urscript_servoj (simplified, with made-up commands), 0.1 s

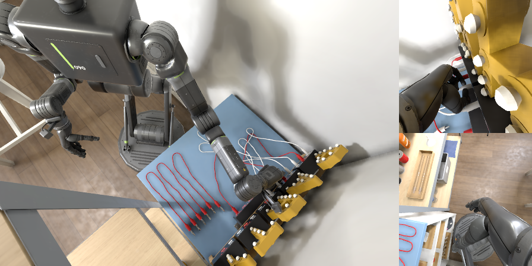R joints -15 8 -19 141 5 -101 90, 263 -88 122, 4 69 -72, 53 -62 -58, 96, tips 15 -12 123, 21 106 124, 4 106 125, -13 107 122, -28 104 102. L joints 19 28 27 70 -38 -93 108, 315 709 102, 10 41 -91, 77 -61 -19, 0, tips 16 -38 106, 18 -62 108, 7 -45 62, -10 -43 56, -22 -42 51. Torso joints 362. Base. Camera 449 380 940, -35 -1 -94, -11 99 3
right: servoj([-0.2580, 0.1449, -0.3312, 2.4545, 0.0933, -1.7560, 1.5671])
right: rq_move(0)
right: set_thumb([0.015, -0.012, 0.123])
right: set_index([0.021, 0.106, 0.124])
right: set_middle([0.004, 0.106, 0.125])
right: set_ring([-0.013, 0.107, 0.122])
right: set_little([-0.028, 0.104, 0.102])
left: servoj([0.3311, 0.4921, 0.4716, 1.2242, -0.6566, -1.6272, 1.8824])
left: rq_move(255)
left: set_thumb([0.016, -0.038, 0.106])
left: set_index([0.018, -0.062, 0.108])
left: set_middle([0.007, -0.045, 0.062])
left: set_ring([-0.010, -0.043, 0.056])
left: set_little([-0.022, -0.042, 0.051])
set_torso([0.362])
set_base([0.000, 0.000, 0.0000])

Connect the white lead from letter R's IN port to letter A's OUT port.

left: servoj([0.3301, 0.4908, 0.4702, 1.2245, -0.6583, -1.6279, 1.8848])
left: rq_move(237)
left: set_thumb([0.016, -0.030, 0.106])
left: set_index([0.017, -0.066, 0.108])
left: set_middle([0.007, -0.044, 0.065])
left: set_ring([-0.010, -0.042, 0.058])
left: set_little([-0.022, -0.041, 0.053])
set_base([0.000, 0.000, -0.0002])
